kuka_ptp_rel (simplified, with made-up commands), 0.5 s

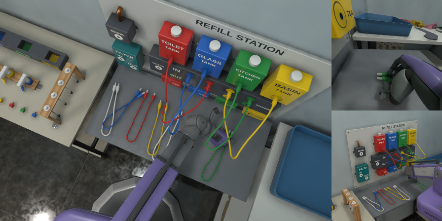R joints 20 66 114 -51 -62 140, 584 -344 760, 40 -29 -87, -60 -80 0, 8, tips 17 29 104, 18 67 105, 7 36 86, -8 31 78, -18 32 70. Torso joints 667. Base. Camera 308 -129 2017, 25 6 -97, 23 -97 -1

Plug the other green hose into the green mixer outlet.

PTP_REL {A1 -1.19, A2 -1.70, A3 13.0, A4 -0.48, A5 -0.15, A6 2.58}
GRIP(7.2)
